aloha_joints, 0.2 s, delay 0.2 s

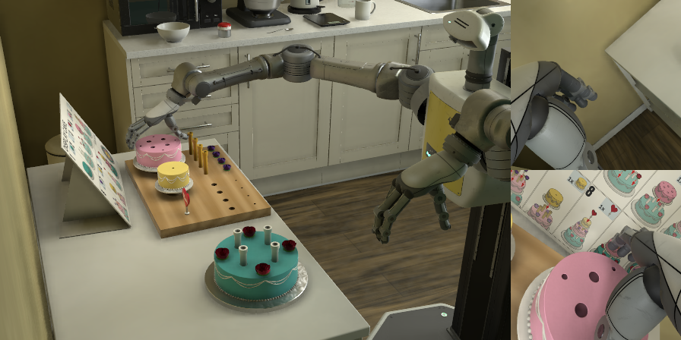R joints 76 63 -75 63 91 -48 8, 825 -470 107, 0 0 -100, 99 15 0, 104, tips 6 -35 117, 25 141 112, 7 142 113, -11 143 109. L joints 83 119 -65 103 -71 69 -172, 465 499 343, 0 0 -100, -100 0 0, 104, tips 9 10 133, 25 -112 135, 6 -113 135, -11 -113 131. Torso joints 583. Base. Camera 956 1389 947, -20 -87 -45, -97 23 -1
[1.443, 2.080, -1.127, 1.797, -1.241, 1.201, -3.009, 1.00, 0.009, 0.010, 0.133, 0.025, -0.112, 0.135, 0.006, -0.113, 0.135, -0.011, -0.113, 0.131, 1.328, 1.106, -1.314, 1.105, 1.589, -0.842, 0.146, 1.00, 0.006, -0.035, 0.117, 0.025, 0.141, 0.112, 0.007, 0.142, 0.113, -0.011, 0.143, 0.109, 0.583, 0.000, 0.000, 0.000]

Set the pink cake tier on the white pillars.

[1.443, 2.082, -1.127, 1.799, -1.241, 1.201, -3.009, 1.00, 0.009, 0.010, 0.133, 0.025, -0.112, 0.135, 0.006, -0.113, 0.135, -0.011, -0.113, 0.131, 1.345, 1.113, -1.301, 1.103, 1.594, -0.865, 0.138, 0.99, 0.006, -0.039, 0.114, 0.025, 0.141, 0.112, 0.007, 0.142, 0.113, -0.011, 0.143, 0.109, 0.583, 0.000, 0.000, 0.000]
